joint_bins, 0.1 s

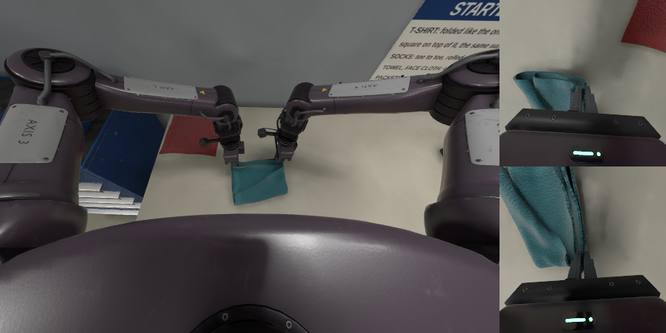R joints 94 30 -119 98 -59 6 -115, 451 -112 64, -7 10 -99, 100 3 -7, 5. L joints 92 20 -116 95 -64 4 76, 439 61 64, -6 -3 -100, 100 3 -7, 4. Torso joints 787. Base. Head 0 63. Camera 120 0 657, 45 0 -89, 0 -100 0

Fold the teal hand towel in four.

129 129 129 129 127 128 129 10 129 129 129 129 127 129 128 0 128 128 128 128 128 128
